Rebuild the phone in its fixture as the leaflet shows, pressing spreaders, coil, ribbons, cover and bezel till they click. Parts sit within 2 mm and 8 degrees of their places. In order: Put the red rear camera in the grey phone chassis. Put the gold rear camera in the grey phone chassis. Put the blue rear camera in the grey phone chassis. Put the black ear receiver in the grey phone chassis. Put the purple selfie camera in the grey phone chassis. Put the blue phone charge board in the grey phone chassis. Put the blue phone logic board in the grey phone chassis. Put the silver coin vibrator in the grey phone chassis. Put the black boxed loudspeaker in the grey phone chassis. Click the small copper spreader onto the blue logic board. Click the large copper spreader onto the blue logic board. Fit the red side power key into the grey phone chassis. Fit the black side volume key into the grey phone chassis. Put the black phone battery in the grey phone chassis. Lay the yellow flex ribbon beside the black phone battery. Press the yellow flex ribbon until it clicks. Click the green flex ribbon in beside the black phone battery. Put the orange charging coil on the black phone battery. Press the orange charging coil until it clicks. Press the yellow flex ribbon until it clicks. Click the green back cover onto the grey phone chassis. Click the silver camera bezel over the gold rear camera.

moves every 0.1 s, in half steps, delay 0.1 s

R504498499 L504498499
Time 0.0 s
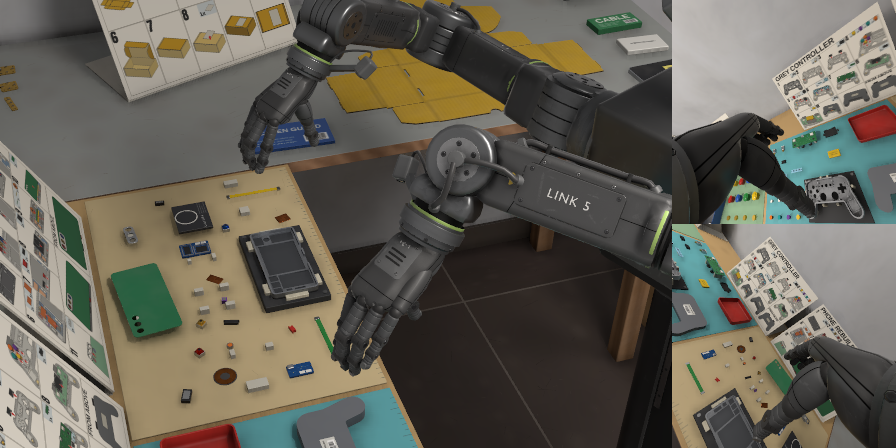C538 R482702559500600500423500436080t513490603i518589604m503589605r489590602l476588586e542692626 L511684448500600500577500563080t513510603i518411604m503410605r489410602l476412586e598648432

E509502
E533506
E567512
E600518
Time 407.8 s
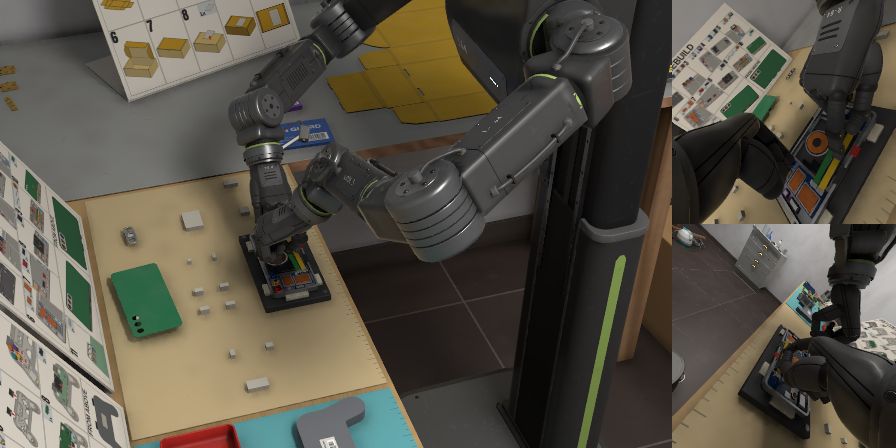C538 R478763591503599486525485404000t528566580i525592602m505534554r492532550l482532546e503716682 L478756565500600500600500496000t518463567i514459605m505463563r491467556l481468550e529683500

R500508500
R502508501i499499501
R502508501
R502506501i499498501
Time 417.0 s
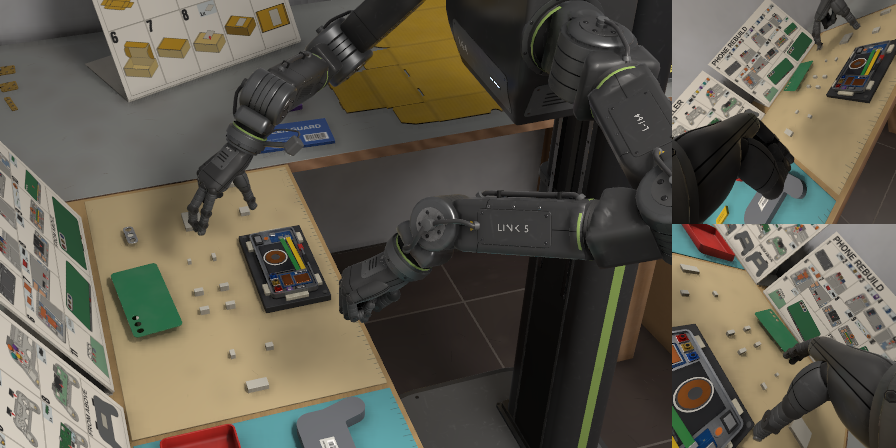C538 R456748583500600500420500440080t512490603i520588604m505589605r492534555l482533550e501720666 L509737512500600500600500491000t518463567i514459605m505463563r491467556l481468550e593665476

R449512455497512503500
R429518434496518505500
R411522416496522507500e473480393
R405526408498524508500e462460386
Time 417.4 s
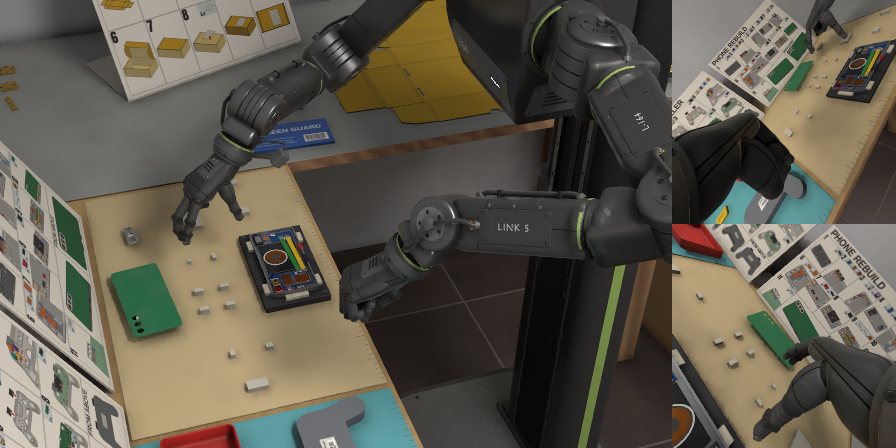C538 R448750575499600499416498446080t513490603i520588604m505588605r492534555l482533550e498719653 L509737512500600500600500491000t518463567i514459605m505463563r491467556l481468550e593665476

R408524406497526510500e465450378
R412520412495524509500
R430516428496520507500
R449512448498514508500
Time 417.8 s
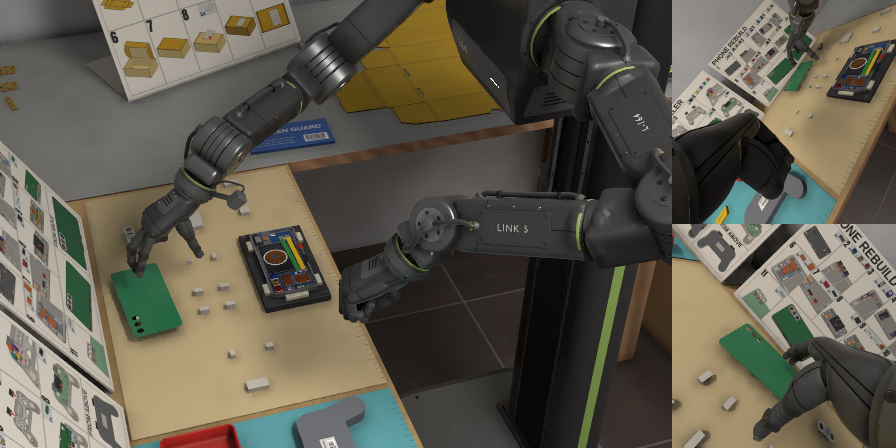C538 R432755559495600498409495458080t513490603i520588604m505588605r492534555l482533550e494711633 L509737512500600500600500491000t518463567i514459605m505463563r491467556l481468550e593665476

R472508470
R487502488499504504500
hold
hold
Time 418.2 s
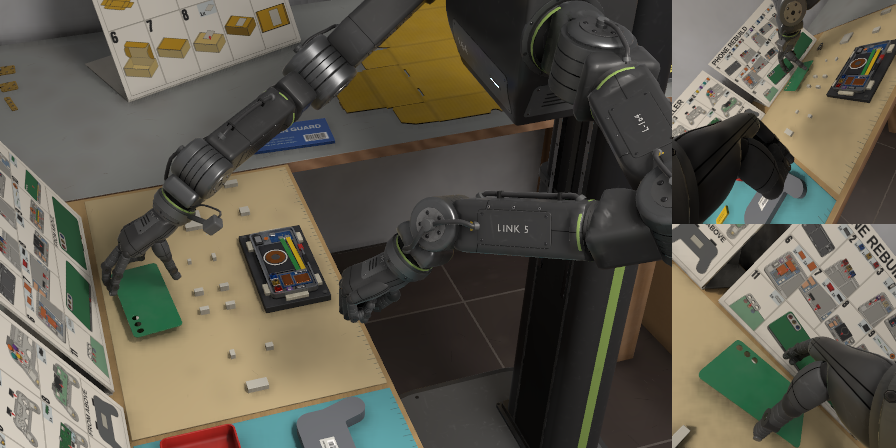C538 R427756553493600498408493462080t513490603i520588604m505588605r492534555l482533550e494708627 L509737512500600500600500491000t518463567i514459605m505463563r491467556l481468550e593665476

hold
hold
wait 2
R503498505
hold
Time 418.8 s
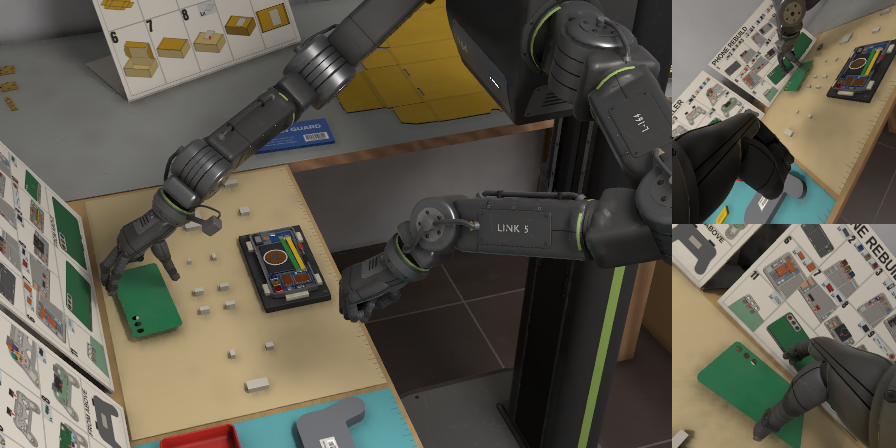C538 R427756553493600498408492463080t513490603i520588604m505588605r492534555l482533550e494708627 L509737512500600500600500491000t518463567i514459605m505463563r491467556l481468550e593665476

hold
hold
hold
R501510503501500498500
R500524500502498494500e495486484
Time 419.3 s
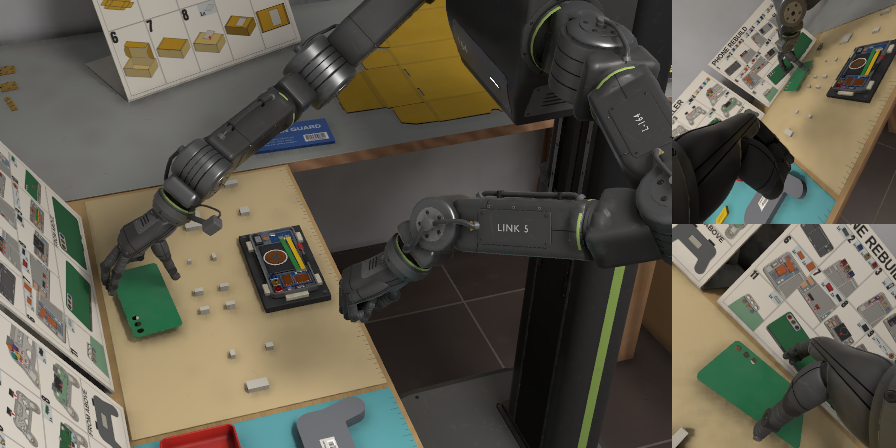C538 R427757554493600498408493463080t513490603i520588604m505588605r492534555l482533550e494708627 L509737512500600500600500491000t518463567i514459605m505463563r491467556l481468550e593665476

R500534500502498492500e492478479
R500538500502498492500e493474477
R500530500e495478477
R499522502e497484482
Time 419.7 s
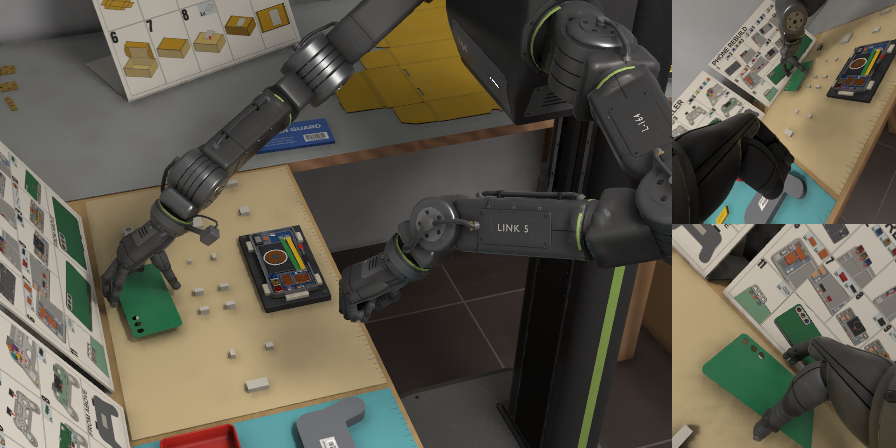C538 R427763553497600499408497462080t513490603i520588604m505588605r492534555l482533550e493705624 L509737512500600500600500491000t518463567i514459605m505463563r491467556l481468550e593665476

R499510502e497492489
hold
hold
hold
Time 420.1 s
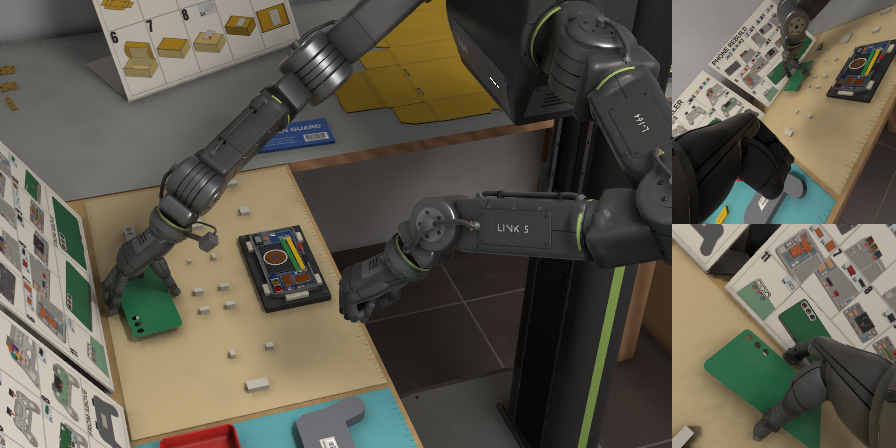C538 R427764553497600499408497462080t513490603i520588604m505588605r492534555l482533550e492704623 L509737512500600500600500491000t518463567i514459605m505463563r491467556l481468550e593665476

hold
Rt500506501i500492501m500494500
hold
Rm500494501
Rt500500501i500499500m500499500
Rt500504502i500497501m500498500r500500499l500500499
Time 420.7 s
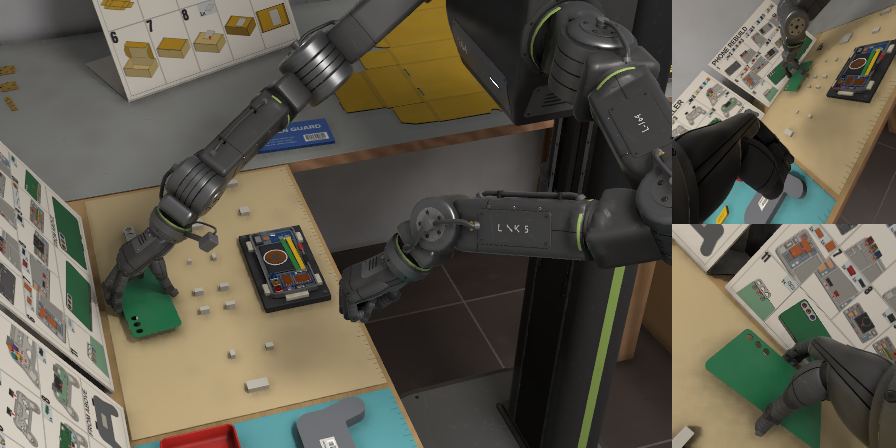C538 R427764553497600499408497462075t513494604i520581605m505582605r492534555l482533550e492704623 L509737512500600500600500491000t518463567i514459605m505463563r491467556l481468550e593665476

Rt500509502i499495501m500496500r500500497l500500498
Rt500510502i499494501
Rt500510502i500492501m500495500r500500498l501500498
Ri500491501m500494500r500500498l501500498
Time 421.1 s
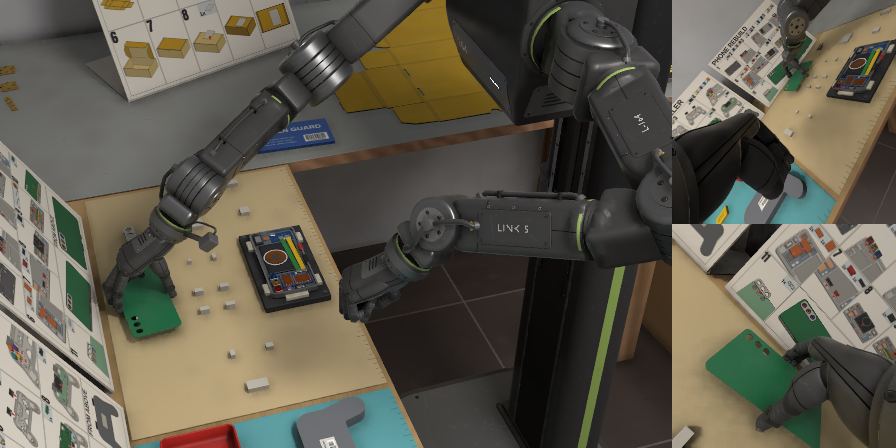C538 R427764553497600499408497462070t513497605i520580606m505580605r492534553l482533548e492704623 L509737512500600500600500491000t518463567i514459605m505463563r491467556l481468550e593665476

Rt500510501m500495500r500500498
Ri499492500m500496500r500500498l500500498
Rr500500498l500500498
hold
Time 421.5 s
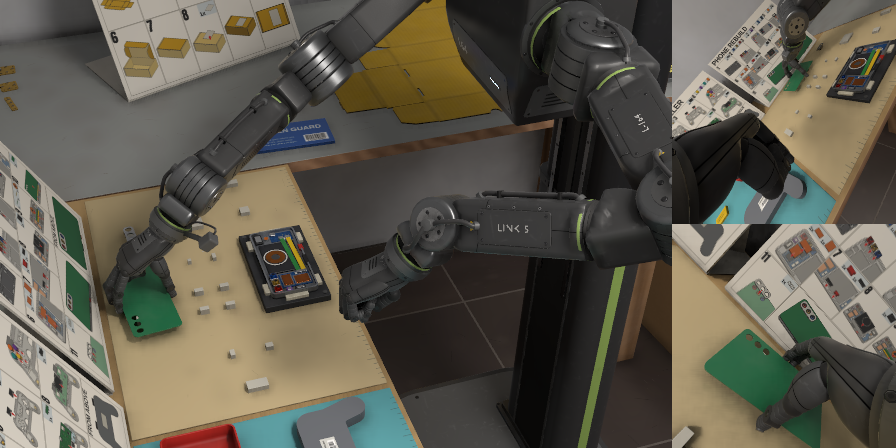C538 R427764553497600499408497462069t512497605i520579605m505578605r492534551l483533546e492704623 L509737512500600500600500491000t518463567i514459605m505463563r491467556l481468550e593665476

R503490503t501510502r500500498l500500498
R503480503
R503474503e488488511
R503472503m500498500r499501499l500501499e486486510
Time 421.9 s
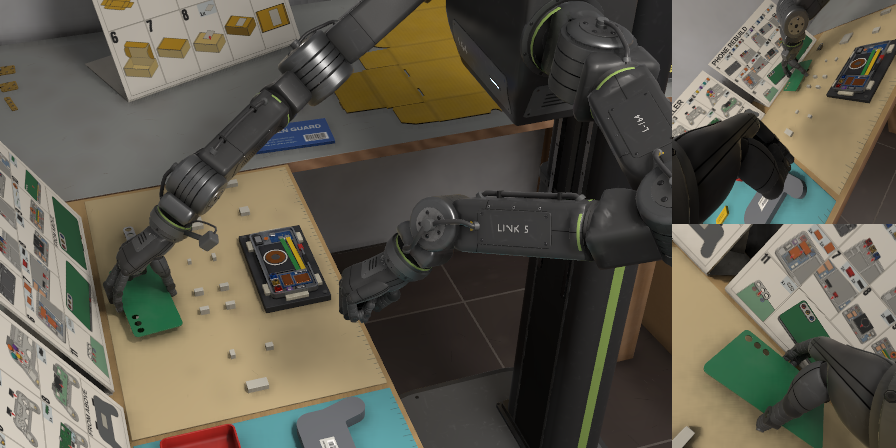C538 R427763553497600499408497462069t512497605i520579605m505578605r492534548l482533544e491704624 L509737512500600500600500491000t518463567i514459605m505463563r491467556l481468550e593665476

R503480503e487486507
Re493492502
hold
R501496503i500493501r500501499l500501499
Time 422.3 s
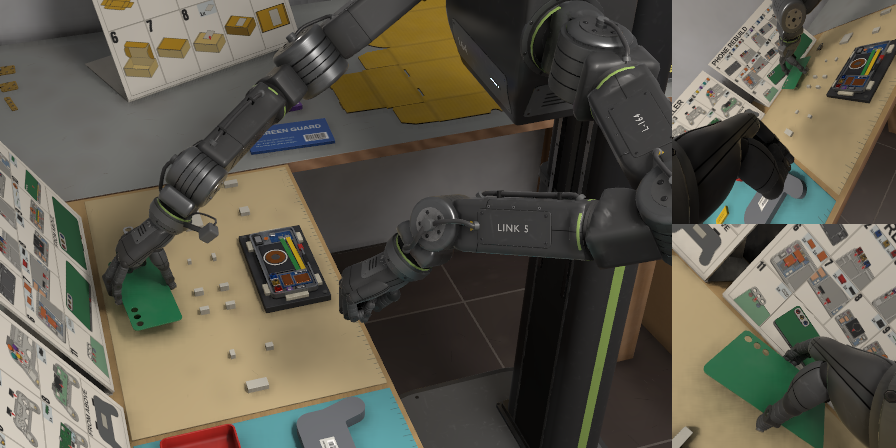C538 R427760553497600499408497462069t512497605i520579605m505578605r491534548l482534543e490702626 L509737512500600500600500491000t518463567i514459605m505463563r491467556l481468550e593665476

hold
hold
hold
R505486504
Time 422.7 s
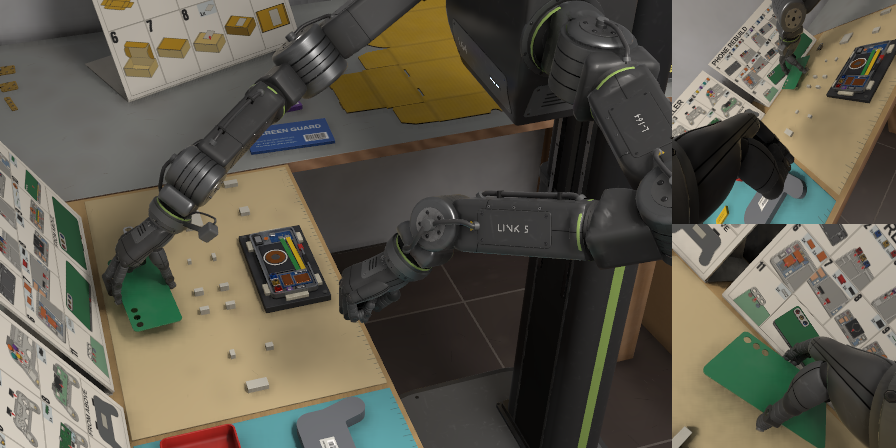C538 R427760553497600499408497462069t512497605i520579605m505578605r492535547l482535543e490702626 L509737512500600500600500491000t518463567i514459605m505463563r491467556l481468550e593665476

R510476507
R531472516501502498500
R553476525
R577484535501504498500
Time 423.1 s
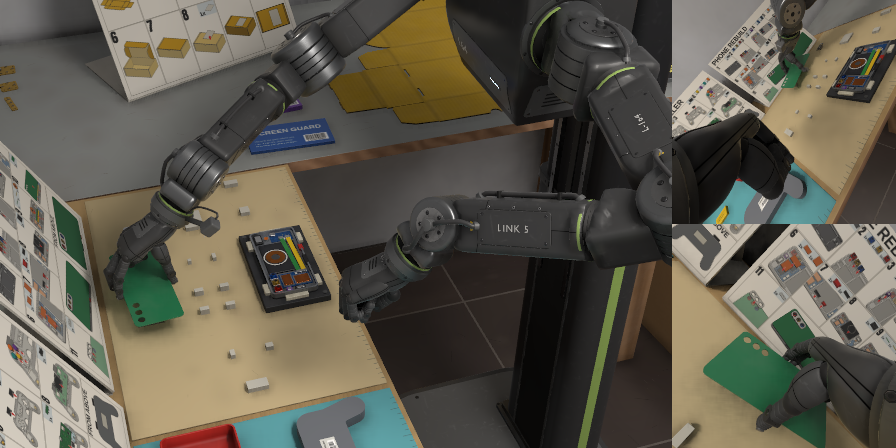C538 R429757554498600500408498462069t512497605i520579605m505578605r492535547l482535542e489704631 L509737512500600500600500491000t518463567i514459605m505463563r491467556l481468550e593665476

R590490541501506498500
R599496544501506496500
R602498542501508496500
R601500544501508496500
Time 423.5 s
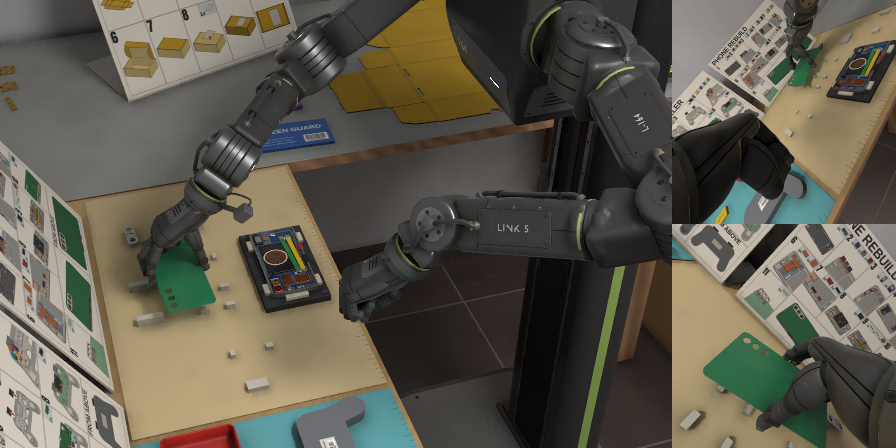C538 R444755560498600500406498465069t512497605i520579605m505578605r492535547l482535542e491711643 L509737512500600500600500491000t518463567i514459605m505463563r491467556l481468550e594665476

R602500542e505512556
R601498540499506496500e460454555
R600498542501506496500t501508501i499492501r500501500e426400542
R597500545502506494500e416370520
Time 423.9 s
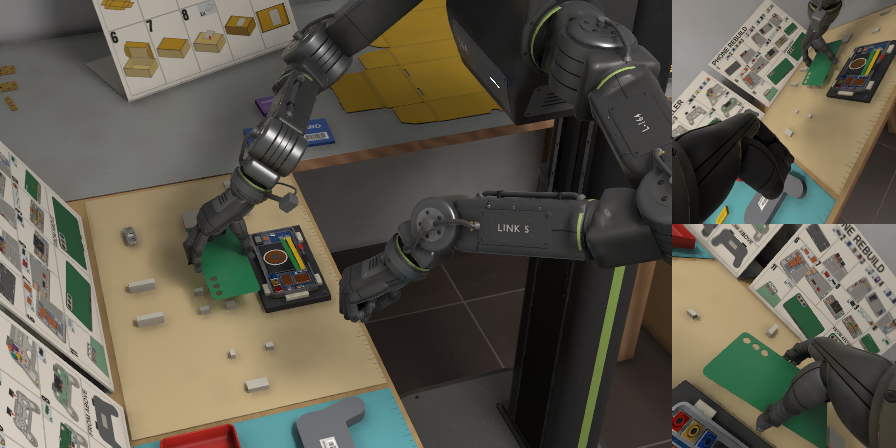C538 R460754566499600499405498468068t513497605i520579605m505578605r492535547l482535542e488707652 L509737512500600500600500491000t518463567i514459605m505463563r491467556l481468550e593665476

R593504550504508495500e427366498
R581506544t501510501i500491501m500497500e447386483
R564508537504506495500e466414475
R540512525e481444475
